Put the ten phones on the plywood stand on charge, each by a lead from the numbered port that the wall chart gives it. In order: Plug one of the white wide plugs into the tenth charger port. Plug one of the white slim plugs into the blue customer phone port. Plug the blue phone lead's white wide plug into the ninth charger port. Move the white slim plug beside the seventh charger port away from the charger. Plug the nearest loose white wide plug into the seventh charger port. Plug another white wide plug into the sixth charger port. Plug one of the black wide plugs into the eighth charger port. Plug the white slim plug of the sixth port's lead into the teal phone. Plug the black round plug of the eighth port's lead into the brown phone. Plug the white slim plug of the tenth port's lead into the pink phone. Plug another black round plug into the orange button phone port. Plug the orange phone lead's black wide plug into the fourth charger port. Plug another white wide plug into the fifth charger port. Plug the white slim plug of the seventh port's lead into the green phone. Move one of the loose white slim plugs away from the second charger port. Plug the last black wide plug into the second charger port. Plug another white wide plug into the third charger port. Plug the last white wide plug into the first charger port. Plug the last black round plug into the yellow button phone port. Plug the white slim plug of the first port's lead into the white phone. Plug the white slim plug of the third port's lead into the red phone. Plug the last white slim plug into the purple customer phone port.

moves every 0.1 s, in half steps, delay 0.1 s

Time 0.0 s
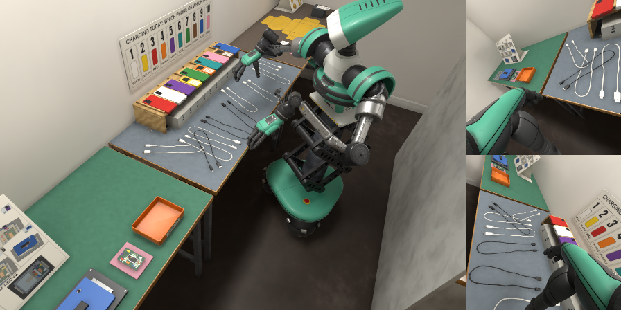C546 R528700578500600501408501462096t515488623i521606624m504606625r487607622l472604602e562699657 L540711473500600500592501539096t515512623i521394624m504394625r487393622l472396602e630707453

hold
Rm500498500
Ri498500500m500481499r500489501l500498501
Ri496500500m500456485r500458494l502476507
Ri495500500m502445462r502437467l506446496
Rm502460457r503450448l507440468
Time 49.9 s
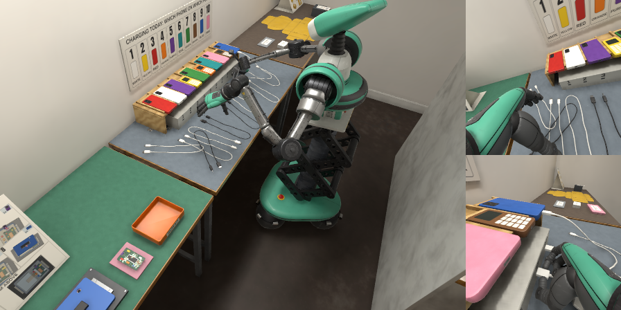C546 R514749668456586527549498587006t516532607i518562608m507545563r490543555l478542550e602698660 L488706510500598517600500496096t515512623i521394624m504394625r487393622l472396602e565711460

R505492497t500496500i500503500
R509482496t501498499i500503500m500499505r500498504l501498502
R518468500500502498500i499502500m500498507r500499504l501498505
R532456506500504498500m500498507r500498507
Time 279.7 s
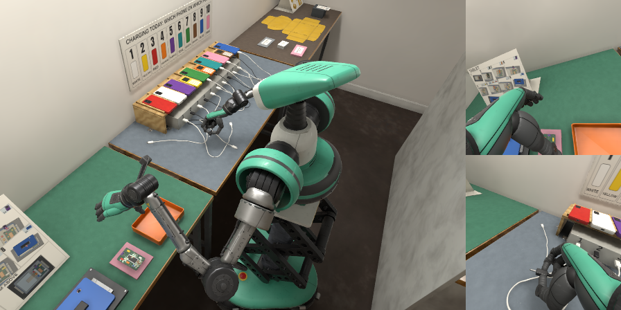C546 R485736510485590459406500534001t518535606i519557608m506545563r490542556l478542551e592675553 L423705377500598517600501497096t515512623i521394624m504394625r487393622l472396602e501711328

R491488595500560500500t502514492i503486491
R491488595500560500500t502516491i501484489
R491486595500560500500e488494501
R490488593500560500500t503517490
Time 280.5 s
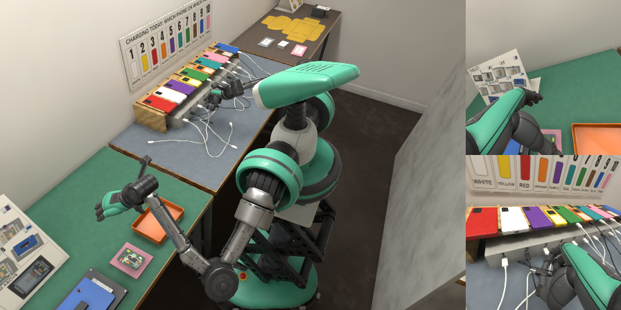C546 R480730552458590486468500595000t517535606i520556608m506545563r490543556l478542551e591674553 L423705377500598517600501498096t515512623i521394624m504394625r487393622l472396602e501711328

R488488592500560500500e447498503
R488488592501558498500e438494501
R488492585501554498500
R486498576500550500500
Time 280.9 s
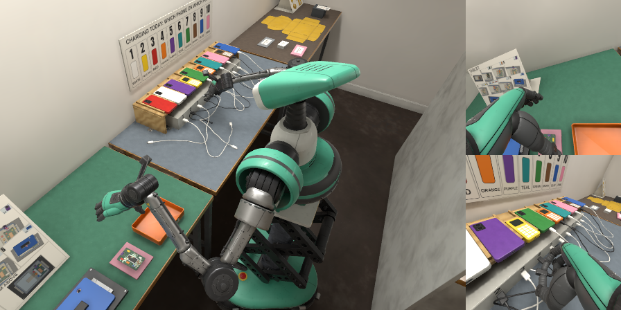C546 R478728573456590505512500599000t517535606i520556608m506545563r490543556l478542551e580674553 L423705377500599517600501498096t515512623i521394624m504394625r487393622l472396602e501711328

R486504561500540500500
R489506548502530500500
R491506531502518500500
R494504516502510500500t502515492i502485490
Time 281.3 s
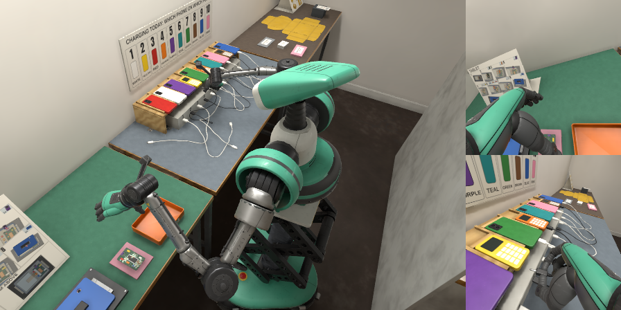C546 R476728587459590518542501591000t518535606i520556608m506545563r490543556l478542551e569675552 L423706377500599517600501498096t515512623i521394624m504394625r487393622l472396602e501711328

R498502507t502513493i502486491
Rt502508496i501491494m500501499r500501499
Rt502507497i501492495
hold
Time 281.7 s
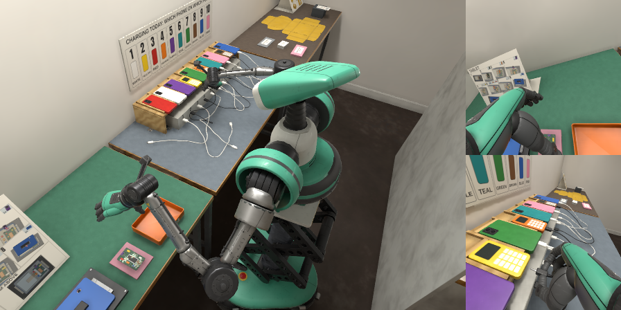C546 R475729590460589521546500589001t518535606i519556608m506545563r490543556l478542551e566675552 L423706377500598517600501498096t515512623i521394624m504394625r487393622l472396602e501711328

hold
R496498501501500496500
R494496501502498491500
R493496504502498493500
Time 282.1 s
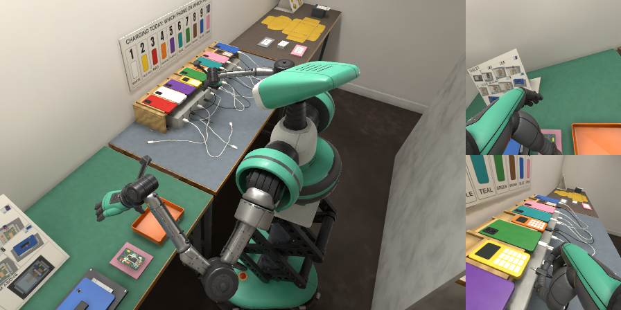C546 R475729590461590521546499589001t519535606i519556608m506546562r490544555l478542551e566675552 L423705377500598517600501498096t515512623i521394624m504394625r487393622l472396602e501711328

R491498504
R491500504
R493500504
R497502503
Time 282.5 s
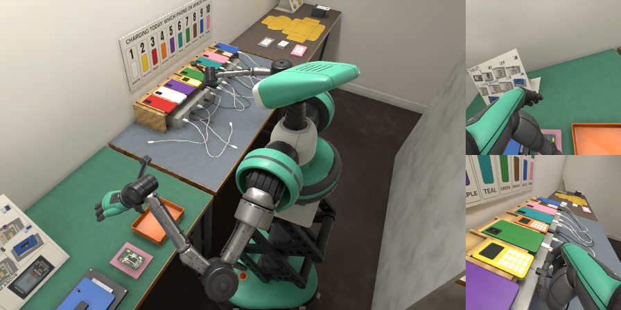C546 R473729591464591521545497589001t519534606i519556608m506546562r490544555l478542551e563675551 L423706377500598517600501498096t515512623i521394624m504394625r487393622l472396602e501711328

R499502502
R497500503
R495498503
R494498501t501508496i502492495
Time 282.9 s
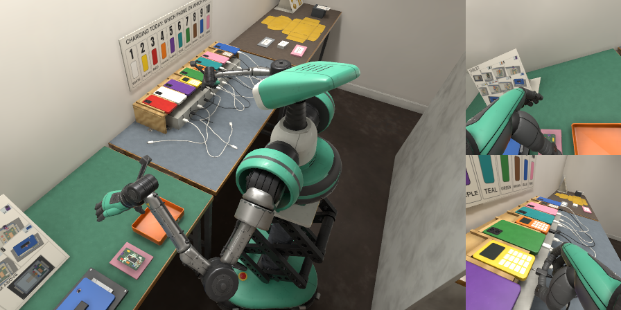C546 R472729591464591521545497589001t518534606i519556608m506546562r490544555l478542551e562676551 L423706377500598517600501497096t515512623i521394624m504394625r487393622l472396602e501711328

R492500502t501510495i502490494
R491500504t501512494i502488493
R491498504t502514493i503487492
Rt502515491i502485490
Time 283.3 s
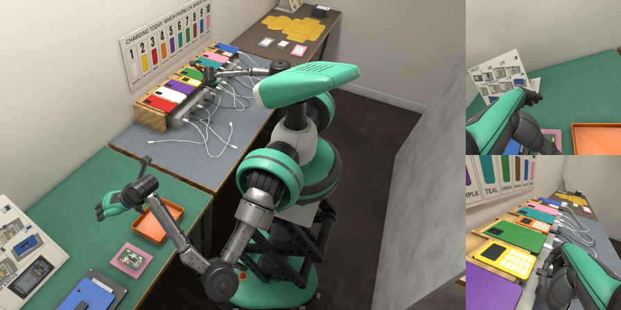C546 R471729592464591521545497589001t518535606i520556608m506546562r490544555l478542551e561676550 L423705377500598517600501497096t515512623i521394624m504394625r487393622l472396602e501711328

Rt503517490i502484488
hold
hold
Rt502509496i502491495
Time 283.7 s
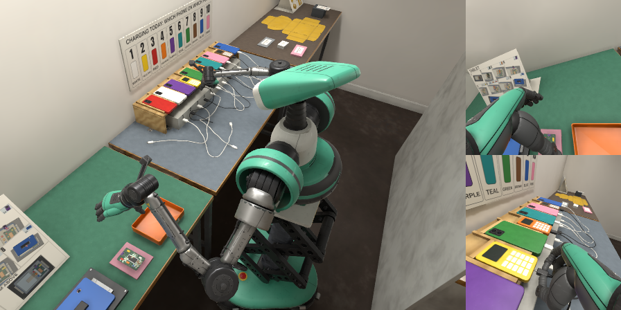C546 R471729592464591521545497589001t517535606i518556608m506546562r490544555l478542551e561676550 L423705377500598517600501498096t515512623i521394624m504394625r487393622l472396602e501711328

R498500500t500500499i500499500
R500500500t500499500i500501500
Rt500498500i500502500
R504502499498500500500t500497501i500502500
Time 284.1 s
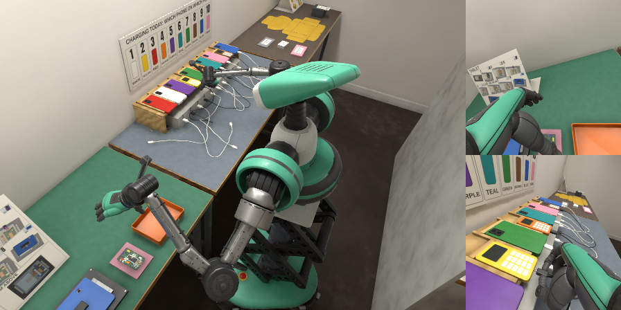C546 R471729592464591521545497589002t517534606i519557608m506546562r490544555l478542551e561676550 L423705377500598517600501498096t515512623i521394624m504394625r487393622l472396602e501711328

R505502497t500496501i500503499
R509502496496502499500t500495500i499507499m500499504r500498504l500498503
R509502496t500498500i499505500m500499506r500499503l500499503
R507502496496500501500i499503500m500500506r500498506l500499503
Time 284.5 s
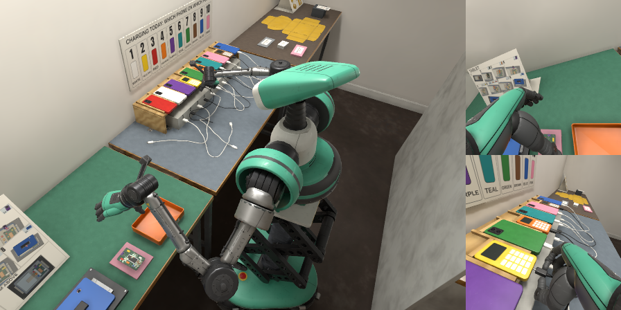C546 R472729591464591520545498589009t517530607i518561608m506545563r490543556l478542551e562676551 L423706377500598517600500498096t515512623i521394624m504394625r487393622l472396602e501711328

R505502497m500500506r500499503l501498504
Rm500499505
R502500500m500499504r500498503l501499503
Rm500500502r500498503
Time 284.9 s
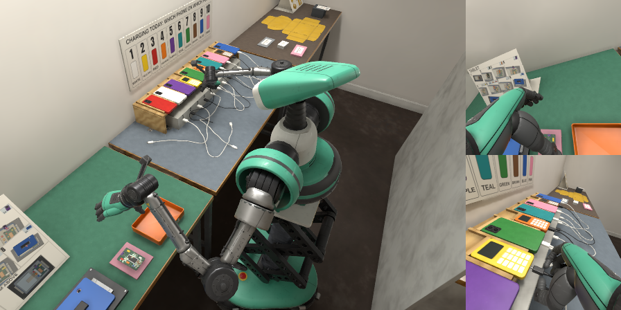C546 R473730590463591518545500589010t517529607i518564608m506544571r490541561l478539556e563676551 L423705377500598517600501498096t515512623i521394624m504394625r487393622l472396602e501711328

Rm500500502r500499503l500500502
Rt500503500i500497500r500501503l500500502
Rt501505500i501495500r500501502
Ri501495500
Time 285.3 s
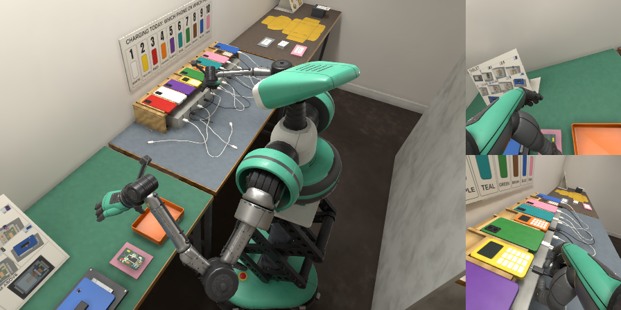C546 R473730590464591518545500589010t517529607i518564608m506544574r490539565l478539558e563676551 L423706377500598517600500498096t515512623i521394624m504394625r487393622l472396602e501711328

Rt500503500i500495500
Ri500495500
Rt500502500i501495500
Rt500501498i500497498
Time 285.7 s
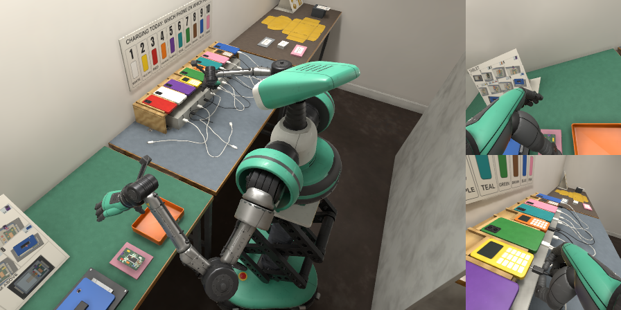C546 R473730590464591518545500589002t518534607i518559608m506544574r490540566l478539560e563676551 L423706377500598517600500498096t515512623i521394624m504394625r487393622l472396602e501711328

Rt501508494i502492494m500500497r500501498l501500498
Rt502514491i503487491r500500497
R498498500t502515491i503486491m500500497r500500497l501500497
R496498501t502516491i503484491m500500497r500500497
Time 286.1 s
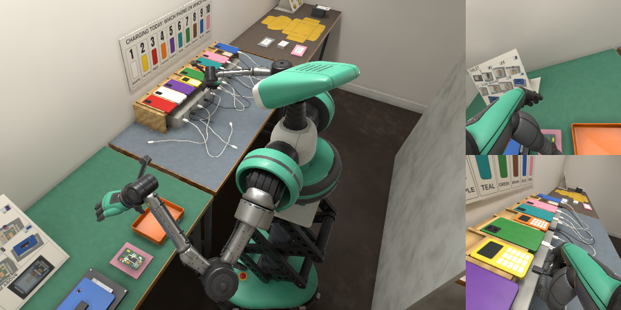C546 R473730591464591518545500589000t518535605i519556607m506544573r490541565l479539559e563676551 L423706377500598517600500498096t515512623i521394624m504394625r487393622l472396602e501711328

Rm500500497r500500497l501500497e494492500
Rm500500497r500500497
Rt502517491m500500497r500500497l500500498
R496500501i503484489m500500497r500501497l500500498
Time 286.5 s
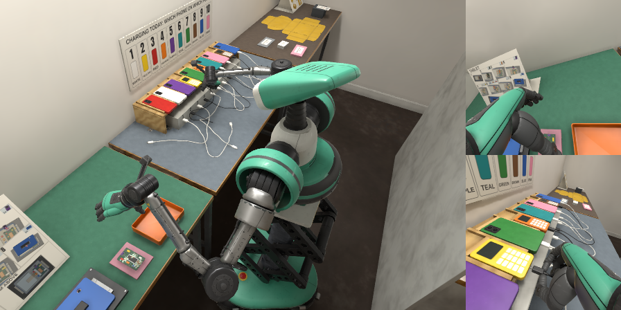C546 R473730591464591519545500589000t517535606i519556608m507544568r490540561l479539555e563675551 L423705377500598517600501497096t515512623i521394624m504394625r487393622l472396602e501711328

R496500501500500498500
R494498501497504495500m500500497r500501498l500501498
R492496502497506495500
R492498500500506502500
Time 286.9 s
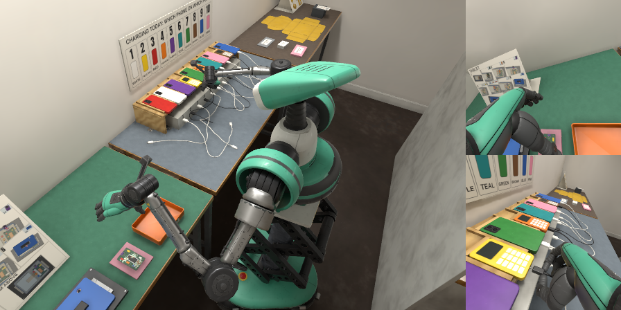C546 R473730591466592518546500589000t516536606i519556608m507544565r490541558l479539553e562675551 L423705377500598517600501498096t515512623i521394624m504394625r487393622l472396602e501711328

R492500500504506507500t504516490m500501499r499501499l500501499
R490500502500504500500
R488498503496502493500
R488498503500500500500t505516491i503485490r500501499l500501500
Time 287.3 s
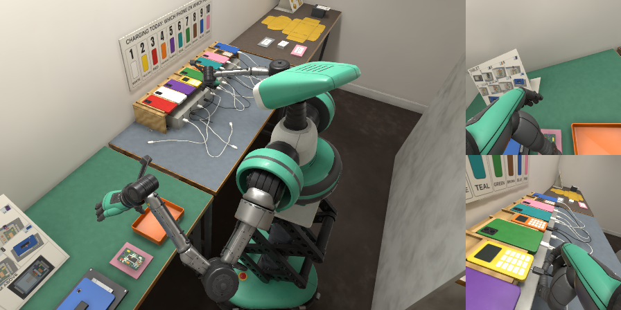C546 R473730591466592520550500586000t516536606i519555607m507545563r490542557l478541551e560675550 L423705377500598517600501497096t515512623i521394624m504394625r487393622l472396602e501711328

R488500503504500509500
R488500503501500506500
R486498503498500499500
hold
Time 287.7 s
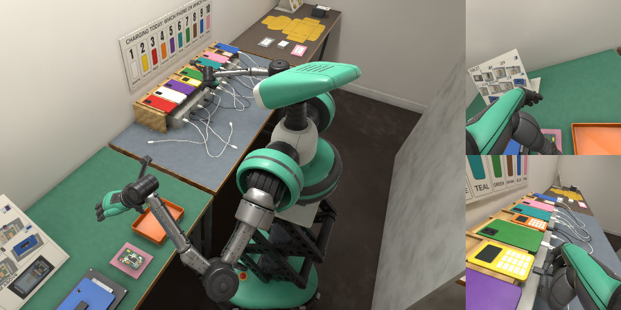C546 R472730591465591521551500586000t516536606i519555607m507545563r490543556l478542551e560676550 L423705377500598517600501497096t515512623i521394624m504394625r487393622l472396602e501711328

R484498504500498498500
R485498506
R485498506
hold
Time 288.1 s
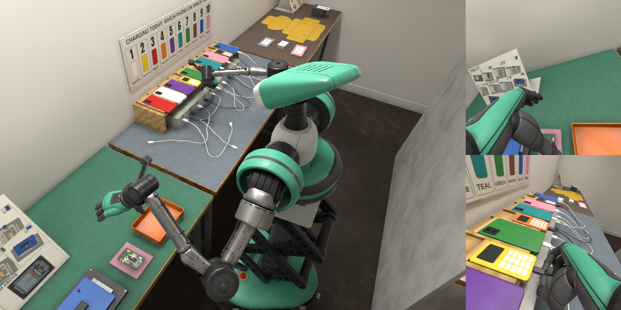C546 R471730591466592520550500586000t516536606i519555607m507545563r490543556l478542551e558676549 L423705377500598517600501498096t515512623i521394624m504394625r487393622l472396602e501711328

hold
hold
R492500502500500500500t504512493i502488493
R496498501t502504498i501496498
R498498500t500499500i499500500
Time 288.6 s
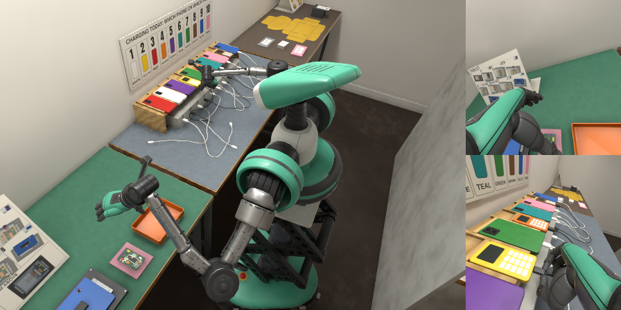C546 R471730592466592520551500586000t516536606i519555607m507545563r490543556l478542551e558676549 L423705377500598517600501498096t515512623i521394624m504394625r487393622l472396602e501711328

R500498500t500499500i500501500
Rt500498500i500501499
R500498500t500497501i500502500
R503492497t500494500i499507500m500500502r500499501l500499501
